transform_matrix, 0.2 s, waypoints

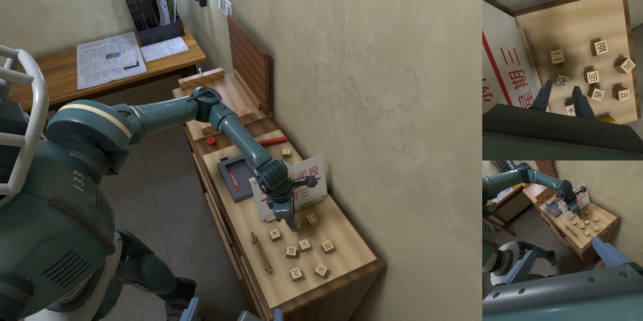R 429 -96 1230, -10 76 -64, 99 5 -10, 110. L 499 268 908, 27 1 -96, 7 -100 1, 40. Base. Camera 497 -215 1697, -18 65 -74, 98 17 -8
right matrix: 0.042 0.994 -0.102 0.429 0.648 0.051 0.760 -0.096 0.761 -0.098 -0.642 1.230; gripper: 0.110
left matrix: 0.960 0.071 0.270 0.499 0.070 -0.997 0.014 0.268 0.271 0.005 -0.963 0.908; gripper: 0.040
base: 0.000 0.000 0.000

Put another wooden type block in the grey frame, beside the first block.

left matrix: 0.957 0.106 0.270 0.502 0.103 -0.994 0.024 0.268 0.271 0.005 -0.963 0.902
